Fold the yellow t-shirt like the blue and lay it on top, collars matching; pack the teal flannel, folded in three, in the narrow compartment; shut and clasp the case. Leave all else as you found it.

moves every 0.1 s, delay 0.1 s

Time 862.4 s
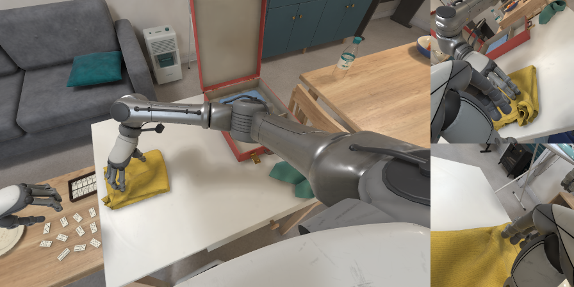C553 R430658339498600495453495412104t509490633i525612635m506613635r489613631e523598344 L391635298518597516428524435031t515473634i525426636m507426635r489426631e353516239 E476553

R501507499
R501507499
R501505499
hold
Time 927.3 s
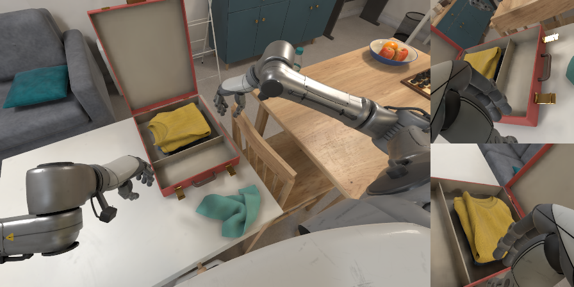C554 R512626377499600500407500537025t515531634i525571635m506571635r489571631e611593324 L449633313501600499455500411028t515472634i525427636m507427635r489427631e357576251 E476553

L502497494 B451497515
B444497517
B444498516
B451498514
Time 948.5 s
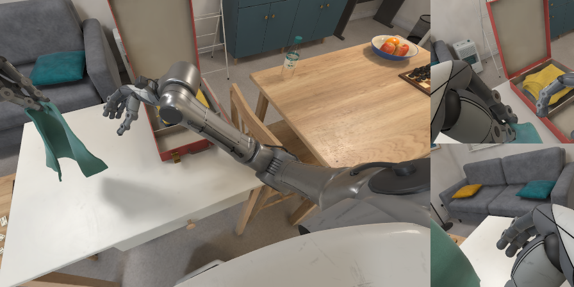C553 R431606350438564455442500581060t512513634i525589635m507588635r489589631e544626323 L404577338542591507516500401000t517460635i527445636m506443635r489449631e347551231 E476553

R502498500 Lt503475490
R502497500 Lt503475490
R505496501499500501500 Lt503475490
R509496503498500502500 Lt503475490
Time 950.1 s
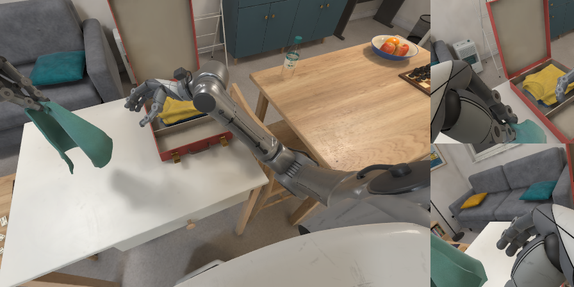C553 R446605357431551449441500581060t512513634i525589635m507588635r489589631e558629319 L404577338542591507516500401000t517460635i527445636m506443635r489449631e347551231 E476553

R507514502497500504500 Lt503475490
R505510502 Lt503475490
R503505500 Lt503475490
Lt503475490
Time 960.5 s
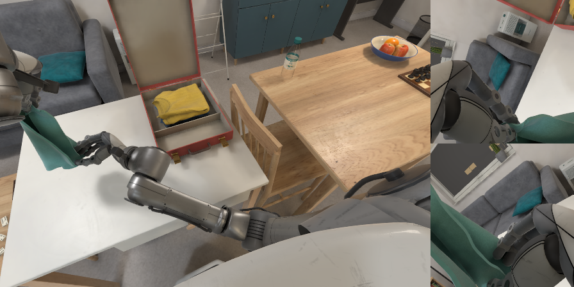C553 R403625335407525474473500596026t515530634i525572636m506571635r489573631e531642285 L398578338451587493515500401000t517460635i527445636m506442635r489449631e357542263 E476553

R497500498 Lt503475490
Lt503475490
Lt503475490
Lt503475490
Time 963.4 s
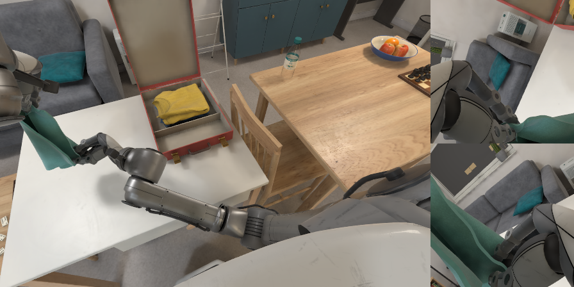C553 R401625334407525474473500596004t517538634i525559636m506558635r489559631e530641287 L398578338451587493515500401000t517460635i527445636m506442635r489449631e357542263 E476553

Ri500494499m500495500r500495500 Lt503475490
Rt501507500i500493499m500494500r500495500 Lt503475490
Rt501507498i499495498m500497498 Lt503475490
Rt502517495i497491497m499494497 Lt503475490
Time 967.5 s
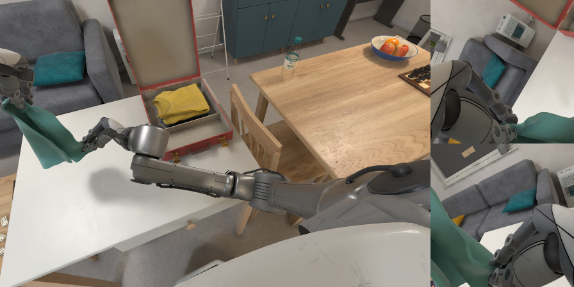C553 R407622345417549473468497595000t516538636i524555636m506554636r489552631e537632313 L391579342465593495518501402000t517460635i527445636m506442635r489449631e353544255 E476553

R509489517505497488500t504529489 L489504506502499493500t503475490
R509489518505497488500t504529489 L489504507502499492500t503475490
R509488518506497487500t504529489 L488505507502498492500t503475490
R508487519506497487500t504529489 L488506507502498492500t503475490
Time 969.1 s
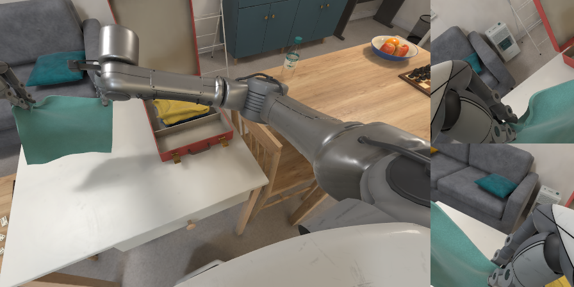C553 R417604374473595487451498587000t516538636i524554636m506553636r489552631e529586352 L376594356510599503526500403000t517460635i527445636m506443635r489449631e350555245 E476553

R501488509504498492500t504529489 L498507506502499495500t503475490
R501489508503498493500t504529489 L499506505501499496500t503475490
R501490507503498494500t504529489 L499505505501499496500t503475490
R501492505502499495500t504529489 L500504504501499497500t503475490
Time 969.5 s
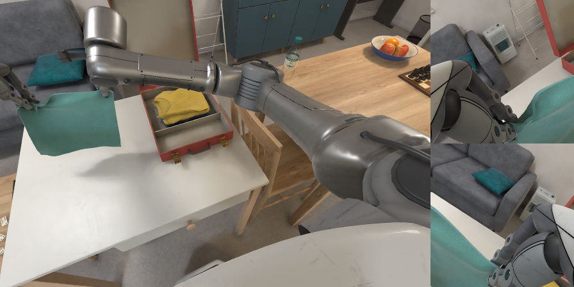C553 R418600378483598491448499585000t516538636i524554636m506553636r489552631e525578354 L375597359517598505527500404000t517460635i527445636m506443635r489449631e351557246 E476553

R501494504502499496500t504529489 L500503503501499498500t503475490
R501495503502499497500t504529489 L501502502501499498500t503475490
R501496502502500498500t504529489 Lt503475490
Rt504529489 L501500500t503475490
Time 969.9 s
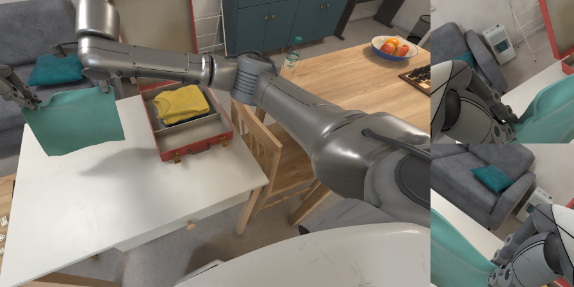C553 R417599379488599493447500585000t516538636i524554636m506553636r489552631e523576354 L375598360520598506528500404000t517460635i527445636m506443635r489449631e351558246 E476553

Rt504529489 Lt503475490
Rt504529489 Lt503475490
Rt504529489 L502499499t503475490
Rt504529489 Lt503475490
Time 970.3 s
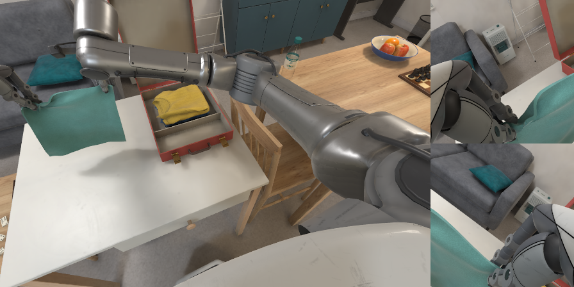C553 R417598379488599493447499585000t516538636i524554636m506553636r489552631e523575354 L375599361520598506528500404000t517460635i527445636m506443635r489449631e351559246 E476553

Rt504529489 Lt503475490
Rt504529489 Lt503475490
Rt504529489 Lt503475490
Rt504529489 Lt503475490
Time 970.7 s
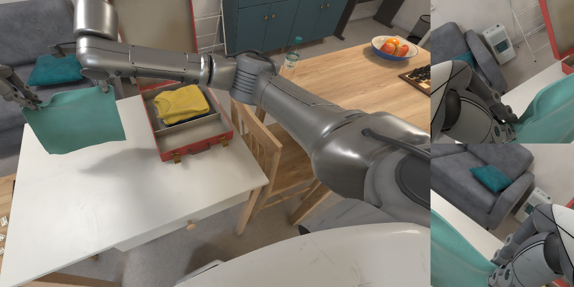C553 R417598379488599493447499585000t516538636i524554636m506553636r489552631e523575354 L375599361520598506528500404000t517460635i527445636m506443635r489449631e351559246 E476553

Rt504529489 Lt503475490
Rt504529489 Lt503475490
Rt504529489 Lt503475490
Rt504529489 L501499500t503475490
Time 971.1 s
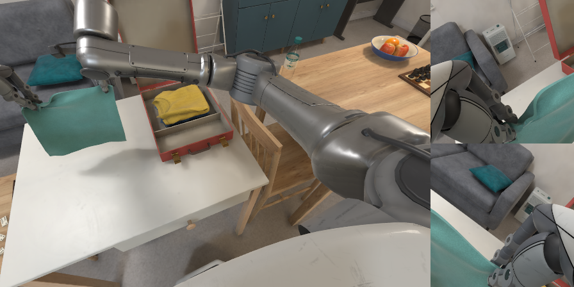C553 R417598379488599493447499585000t516538636i524554636m506553636r489552631e523575354 L375599361520598506528500404000t517460635i527445636m506443635r489449631e351559246 E476553

R501500501t504529489 L501500501t503475490
R500502504t504529489 L500502502t503475490
R499505507t504529489 L498506504t503475490
R498508509499500500500t504529489 L497510507t503475490
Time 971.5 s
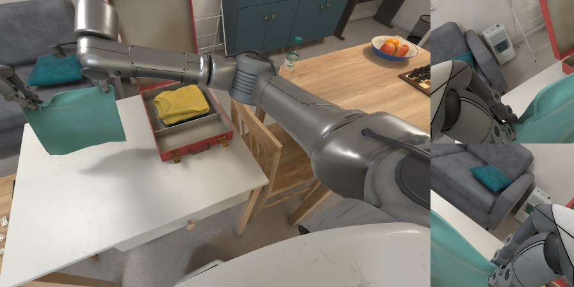C553 R417600381488599493447500585000t516538636i524554636m506553636r489552631e522575354 L374600362520598506528500404000t517460635i527445636m506443635r489449631e351560247 E476553

R497512509t504529489 L497514508500501500500t503475490
R498516507t504529489 L497516508t503475490
R501518499501500501500t504529489 L498518505t503475490
R505518492502500501500t504529489 L501519500t503475490
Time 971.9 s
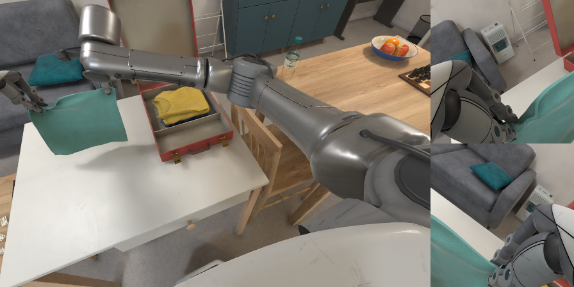C553 R416606383488599492447500585000t516538636i524554636m506553636r489552631e522578353 L373607365520598505527500404000t517460635i527445636m506443635r489449631e353563249 E476553

R508516487503500501500t504529489 L504518495501500501500t503475490
R509515484503500501500t504529489 L505517490502500502500t503475490
R508513482t504529489e509511498 L507516487502500502500t503475490
R509512482502500500500t504529489 L507516484502500502500t503475490
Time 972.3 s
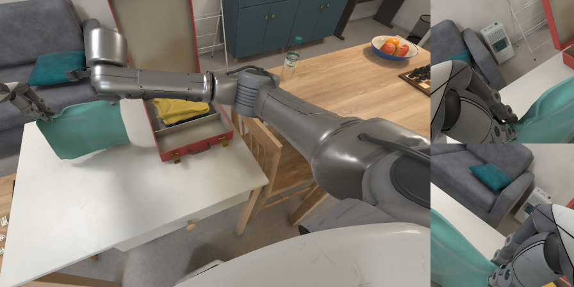C553 R418613378487599496447496585000t516538636i524554636m506553636r489552631e526584352 L374615362518598507527502404000t517460635i527445636m506443635r489449631e352568246 E476553

R509510482502500500500t504529489 L508513484502500502500t503475490
R510511481t504529489 L509512483t503475490
R510511481501499501500t504529489 L510510482501500501500t503475490
R510512481502499501500t504529489 L509511481502500501500t503475490
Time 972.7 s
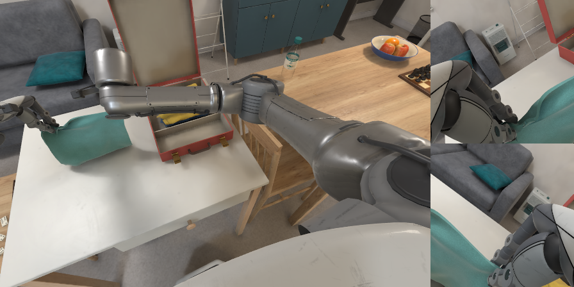C553 R421618370486599499447494585000t516538636i524554636m506553636r489552631e530590351 L377620355516598510527505404000t517460635i527445636m506443635r489449631e352572239 E476553

R510513481502500500500t504529489 L509511481502500502500t503475490
R509514482502500500500t504529489 L509512481t503475490e499506486
R508514483502500501500t504529489 L509512482501500501500t503475490
R509515483t504529489 L508513483502500501500t503475490
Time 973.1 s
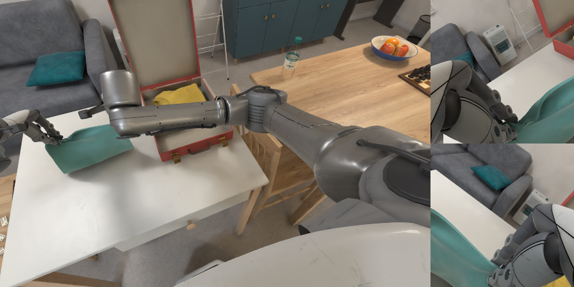C553 R424623364485599502447490585000t516538636i524555636m506553636r489552631e533596348 L380625348514598512527508404000t517460635i527445636m506442635r489449631e351575233 E476553

R509516483501500501500t504529489 L508515484502500501500t503475490
R508515484502500501500t504529489 L508514484502500501500t503475490
R508515484502500500500t504529489e506511494 L508515484502500501500t503475490
R509515484502500500500t504529489e507510494 L508515484502500501500t503475490
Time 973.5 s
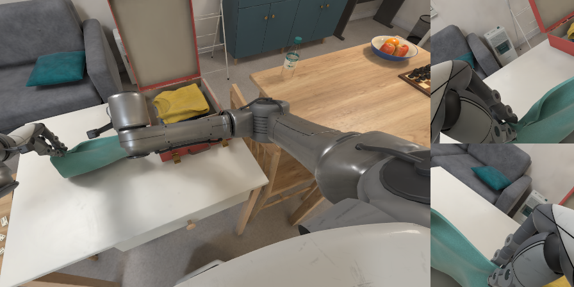C553 R427630357484599504448488584000t516538636i524555636m506553636r489552631e536601345 L382632342513598515527511404000t517459635i527445636m506442635r489449631e352581226 E476553

R509516483502500501500t504529489e507511493 L508515484502500501500t503475490
R509516483502500501500t504529489 L508514484502500502500t503475490
R509516483502500501500t504529489 L509514484502500502500t503475490
R508515484502500501500t504529489 L508515484502499501500t503475490
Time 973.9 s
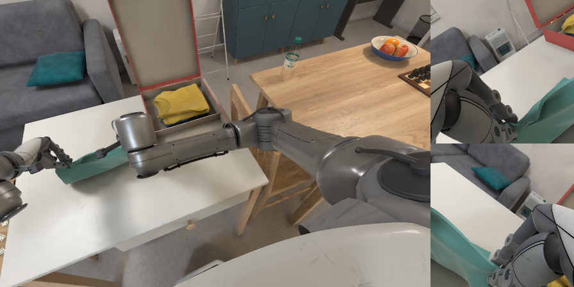C553 R430637351483598507448485584000t516538636i524555636m506553636r489552631e539607342 L385638336511598518526515405000t517459635i527445636m506442635r489449631e354586220 E476553

R508515484t504529489 L508515484502499501500t503475490
R508515484502500501500t504529489 L508515483502500501500t503475490
R509516483t504529489 L508515484502500501500t503475490
R509515483502500501500t504529489 L508515484502500501500t503475490
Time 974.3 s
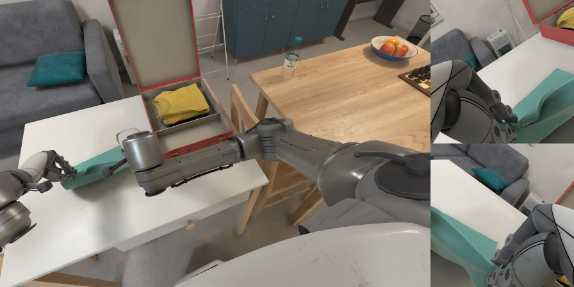C553 R433644344482598510448482584000t516538636i524555636m506553636r489552631e541613338 L388645329509597521527518405000t517459635i527445636m506442635r489449631e356592213 E476553

R509515484502500500500t504529489e506509493 L508514484502500501500t503475490
R509515484502500501500t504529489e506509493 L508514483502500502500t503475490
R509515483502500501500t504529489e506510492 L508515483t503475491
R509515483t504529489 L509515483501500502500t503475491
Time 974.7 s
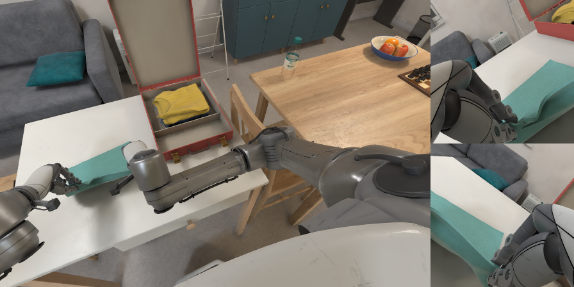C553 R436650338481597513449479583000t516538636i524555636m506553636r489552631e544617334 L391650323508597524526521406000t517459635i527445636m506442635r489449631e360598206 E476553

R508515483502500500500t504529489 L509514483502500502500t503476491m500507497e508510485
R508514483t504529489 L508513483t503476490e509509485
R508514483502500500500t504529489 L508513484502500501500t503475491e510510485
R508513484502500500500t504529489 L508512485501499502500t503475491
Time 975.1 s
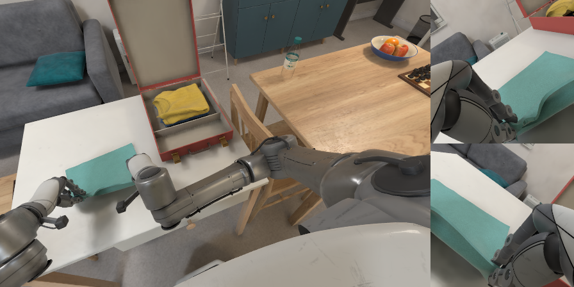C553 R439655332481597515449477583000t516538636i524555636m506553636r489552631e545620331 L393656317506597525526523406000t517459635i527445636m507442635r489449631e362601201 E476553

R507511487502500500500t504529489 L507510487501499502500t503475491
R506508490t504529489 L505507490t503475490i494516493
R504505493t504529489 L503505493501500501500t503475490m499508496
R503503496t504529489 L502503496t503475490
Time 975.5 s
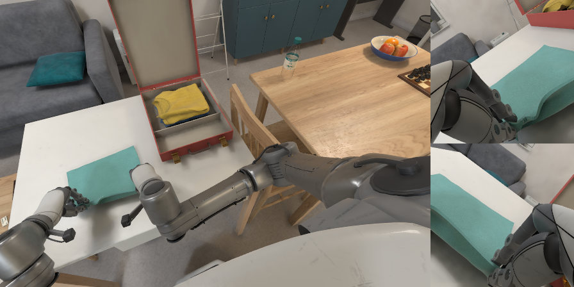C553 R441660327481597517449475582000t516538636i524555636m506553636r489552631e547624327 L396660312504596527526525407000t517458635i525443637m507442636r489449631e366605195 E476553

R502501498501500500500t504529489 Lt503476490i496518492
Rt504529489 Lt503476490
Rt504529489 Lt503476490
Rt504529489 Lt503476490
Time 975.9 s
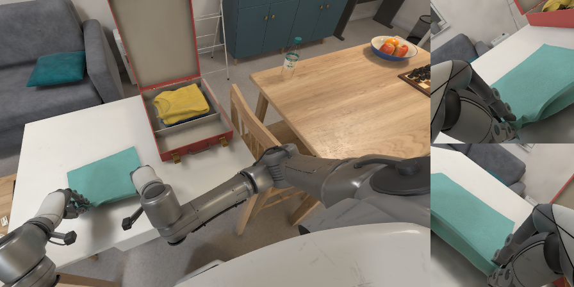C553 R441660326481597518449475582000t516538636i524555636m506553636r489552631e547624326 L396661312503596527526526407000t517458635i525442637m506442636r489449631e367606194 E476553

Rt504529489 Lt503476491
R501498500499500500500t504529489 L501498500499500500500t503476491
R501496501498500499500t504529489 L501498500498500500500t503476490
R500494503496500498500t504529489 L500497501496499499500t503476490
R499492504494500496500t504529489 L500495502494499498500t503476490
R498490506493500495500t504529489 L499494503492499498500t503476490
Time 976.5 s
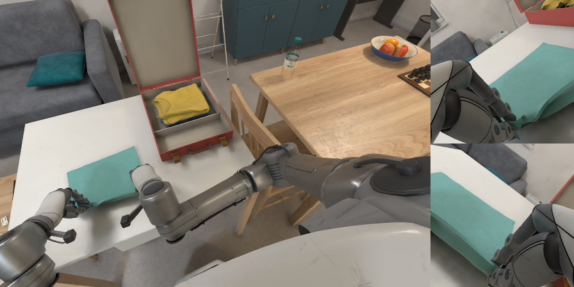C553 R441659327483598514448479583000t516538636i524555636m506553636r489552631e546623328 L395660312504597524527522406000t517458635i525442637m506442636r489449631e364603197 E476553

R496489507492500495500t504529489e489489511 L499494504491499498500t503476491
R495489510491500494500t504529489 L499494504490499498500t503476491i496519493
R495489512491500494500t504529489 L499494505490499497500t503476491
R494491513491500494500t504529489 L498495506490499497500t503476490
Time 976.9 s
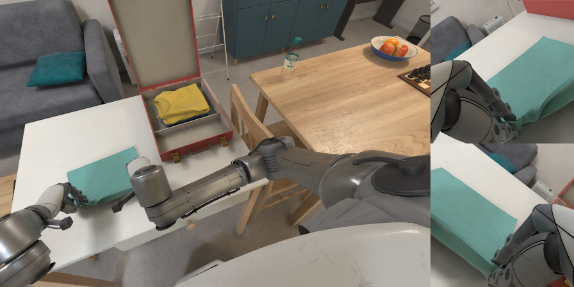C553 R439656330491600502447494585000t516538636i524555636m506553636r489552631e541619332 L395659313508599511529509405000t517458635i528444636m506442636r489449631e360598205 E476553

R493492513491500494500t504529489 L497495507489499497500t503475490i492515494
R493493513492500494500t504529489 L497496507489499497500t503475490
R493494513492500495500t504529489 L497496507490499497500t503475490
R493497514492500495500t504529489 L497497507490498497500t503475490i496518493
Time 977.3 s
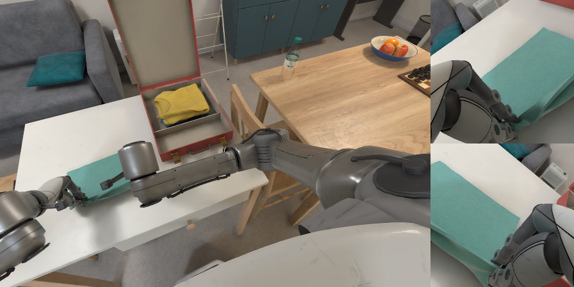C553 R436653335500599490448509585000t516538636i524554636m506553636r489552631e536615335 L394658316512599497530493405000t517459635i525443636m506443635r489449631e356593214 E476553

R493498515492500495500t504529489 L497498508489498498500t503475490
R493499514492500495500t504529489 L497499508489499498500t503475490
R493501514492501495500t504529489e485487507 L497500508489499497500t503475490i494515494
R493502514492501495500t504529489 L497501508490499497500t503475490
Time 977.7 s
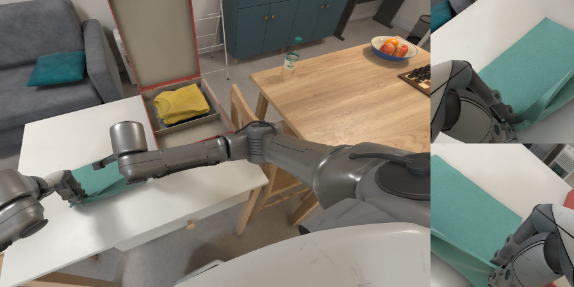C553 R433653340506598479449521583000t516538636i524554636m506553636r489552631e532611337 L393657318516597484532480407000t517459635i528446636m506442635r489449631e355590222 E476553

R493503514492500495500t504529489 L497502507490499497500t503475490
R493505513492500495500t504529489 L498502507490499497500t503475490
R493507512492500495500t504529489 L498502507489498497500t503475490
R494508512492500495500t504529489 L498503506490498497500t503475490
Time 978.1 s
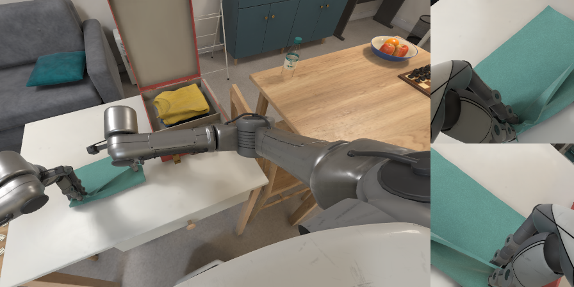C553 R430655346515593466452537579000t516538636i524554636m506553636r489552631e524606339 L391659321522592469532463413000t517459635i528446636m506443635r489449631e356588233 E476553

R495508511492500494500t504529489 L498503505490499498500t503475490
R496509509492501494500t504529489 L498504504490499498500t503475490e503496523
R497509508492501495500t504529489 L499504504491499498500t503475490
R498509506493500496500t504529489 L499503503493499498500t503474490
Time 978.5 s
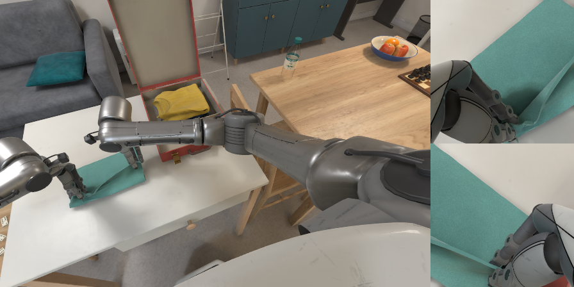C553 R428658349522587456455549575000t516538636i524554636m506553636r489552631e518603338 L390660322526587457532451419000t517459635i528446636m506443635r489449631e357587239 E476553

R499506504495500497500t504529489 L500502502495500499500t503474490m500507497
R500503502497500498500t504529489 L500501500496500499500t503474490
R501501500t504529489 Lt503474490
Rt504529489 L501499500t503474490
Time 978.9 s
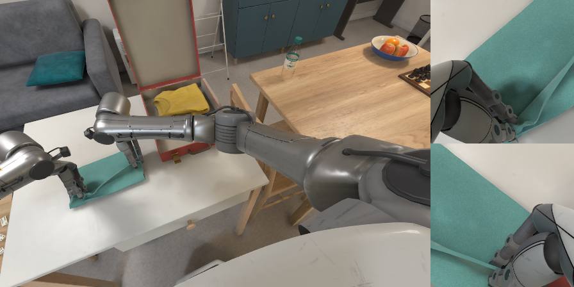C553 R427661351526582448458558570000t516538636i524554636m506553636r489552631e512601337 L390661323528582450531443424000t517459635i528446636m506443635r489449631e358586244 E476553

Rt504529489 Lt503474490
Rt504529489 Lt503474490
Rt504529489 Lt503474490
R501499500502500501500t503527490i498487495m500493497r500501500 L501499499501500501500t503476491i494512495m500506498r500499500
R501499500506499504500t502515494i500498498m500502498r500508501 L501499499506500503500t501488495i496503498m500499499r500491501
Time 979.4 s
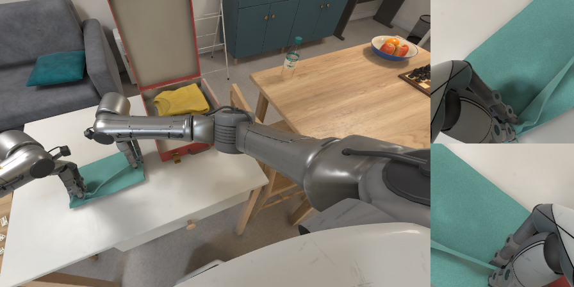C553 R427661351526582449458557571000t516538636i524554636m506553636r489552631e513601337 L390661323528582450531443424000t517459635i528446636m506443635r489449631e358586244 E476553

R502499499509499506500t499498498i501513501m500514500r500519502 L501499498510500505500t499505498i499488501m500488500r500486501
R502499498511499507500t499490498i500519501m499518500r500520500 L501499498512500506500t498513499i498481500m500486500r500483500
R501499499511499508500t498487499i500520498m500517500r500514499 L501500499512500506500t498514499i499482499m500485500
R500500500511499508500t498490500i499512498m500509500 L500501500512500505500t498510500i499487498m500492500r500490499
